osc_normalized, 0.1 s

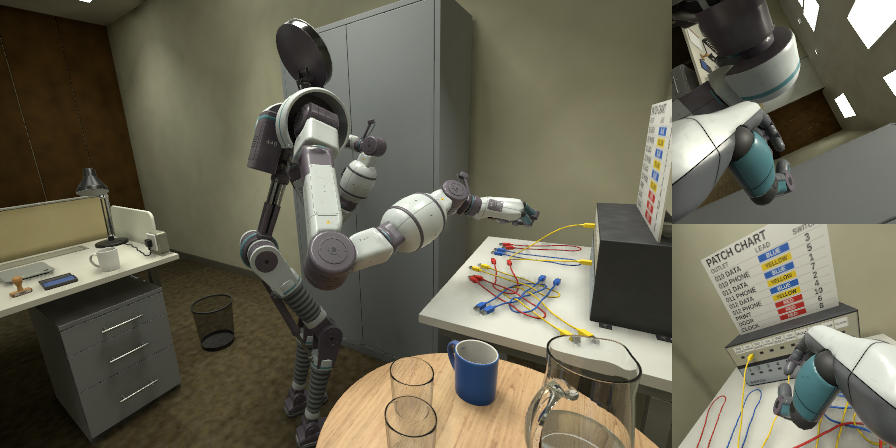R 585 -546 962, 79 15 -59, 29 -95 14, 7, tips 24 39 133, 26 77 135, 9 54 93. L 314 237 1276, 17 97 18, 98 -18 1, 7, tips 24 -39 133, 26 -78 136, 9 -54 93. Base. Camera -336 -1247 1251, 38 89 -24, 91 -40 -7

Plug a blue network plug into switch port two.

[-0.037, -0.040, -0.018, -0.017, 0.003, -0.021, 0.88, 0.000, 0.000, 0.000, 0.000, 0.000, 0.000, 0.000, 0.000, 0.000, 0.000, 0.000, 0.000, 0.000, 0.000, 0.000, 0.89, 0.000, 0.000, 0.000, 0.000, 0.000, 0.000, 0.000, 0.000, 0.000, 0.000, 0.000, 0.000]
